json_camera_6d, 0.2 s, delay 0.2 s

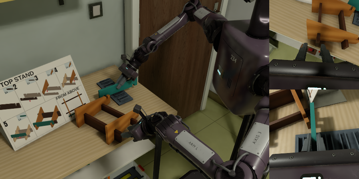R -93 -21 1426, -61 79 8, -56 -50 67, 12. L -31 179 1100, -63 28 72, 56 -49 67, 36. Base. Camera 904, 0 -81 -59
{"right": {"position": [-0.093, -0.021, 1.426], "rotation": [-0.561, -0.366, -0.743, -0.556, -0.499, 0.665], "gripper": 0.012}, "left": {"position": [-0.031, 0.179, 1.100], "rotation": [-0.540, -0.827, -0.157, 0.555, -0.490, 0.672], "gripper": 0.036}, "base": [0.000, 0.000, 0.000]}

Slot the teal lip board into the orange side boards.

{"right": {"position": [-0.085, -0.051, 1.395], "rotation": [-0.584, -0.463, -0.667, -0.351, -0.596, 0.722], "gripper": 0.000}, "left": {"position": [-0.030, 0.179, 1.100], "rotation": [-0.540, -0.827, -0.158, 0.555, -0.491, 0.672], "gripper": 0.036}, "base": [0.000, 0.000, 0.000]}
